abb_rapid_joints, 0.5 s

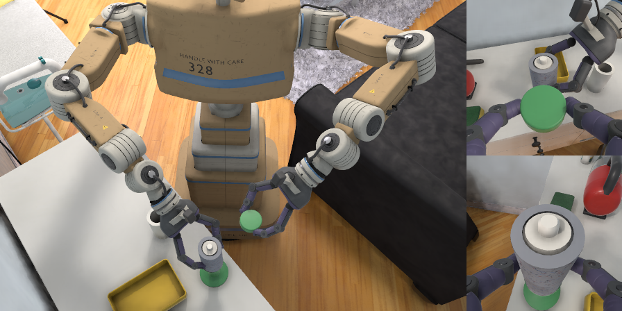R joints 100 17 -98 72 -35 1 -171, 616 -8 153, 50 61 -62, 77 -64 0, 42, tips 0 -29 145, 0 30 146. L joints 123 32 -118 88 -22 21 -163, 566 84 245, 40 -69 -60, -86 -50 0, 39, tips 0 27 145, 0 -28 146. Torso joints 407. Base. Camera 874 52 1000, -53 -1 -85, -3 100 0
T_ROB_R: MoveAbsJ [100.0,16.6,-98.0,71.6,-34.6,1.5,-170.9], vmax, fine, tool0;
T_ROB_R: g_MoveTo 41.6;
T_ROB_R: Set_thumb [0.0,-28.7,144.8];
T_ROB_R: Set_index [0.0,29.5,146.0];
T_ROB_L: MoveAbsJ [123.3,31.6,-118.2,87.6,-21.7,21.0,-163.0], vmax, fine, tool0;
T_ROB_L: g_MoveTo 39.0;
T_ROB_L: Set_thumb [0.0,27.4,145.3];
T_ROB_L: Set_index [0.0,-28.2,145.9];
Set_torso [407.3];
Set_base [0.0,0.0,0.0];

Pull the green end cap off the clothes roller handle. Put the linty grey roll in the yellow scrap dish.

T_ROB_R: MoveAbsJ [108.0,15.8,-105.4,72.6,-31.4,6.1,-163.3], vmax, fine, tool0;
T_ROB_R: g_MoveTo 28.9;
T_ROB_R: Set_thumb [0.0,-21.4,143.5];
T_ROB_R: Set_index [0.0,16.2,142.7];
T_ROB_L: MoveAbsJ [123.7,31.6,-118.1,87.5,-22.0,21.2,-162.9], vmax, fine, tool0;
T_ROB_L: g_MoveTo 24.1;
T_ROB_L: Set_thumb [0.0,-3.6,131.9];
T_ROB_L: Set_index [0.0,15.9,124.0];
Set_torso [404.6];
